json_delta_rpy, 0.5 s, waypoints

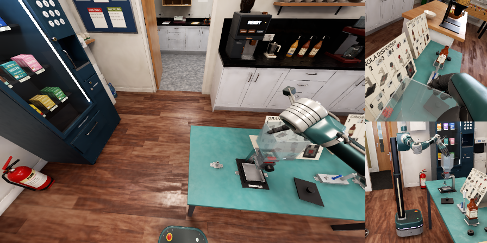R 478 -416 420, 34 -5 -94, 3 -100 6, 96, tips 17 -28 116, 21 108 123, 5 107 124, -12 107 122, -28 110 98. Base. Camera 133 -1 821, 69 5 -72, 7 -100 0

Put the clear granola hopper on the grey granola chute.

{"arm": {"position": {"x": -0.2, "y": -0.3, "z": 1.1}, "rotation": {"roll": 0.2, "pitch": 0.3, "yaw": 0.0}, "thumb": {"thumb_x": -9.5, "thumb_y": 23.9, "thumb_z": 6.9}, "index": {"index_x": 1.0, "index_y": -13.0, "index_z": 3.0}, "middle": {"middle_x": -0.3, "middle_y": -6.3, "middle_z": 0.9}, "ring": {"ring_x": 0.7, "ring_y": -12.5, "ring_z": 2.8}, "little": {"little_x": -0.7, "little_y": -3.2, "little_z": 2.1}}, "base": {"forward": -0.6, "left": 0.3, "turn_left": 0.0}}
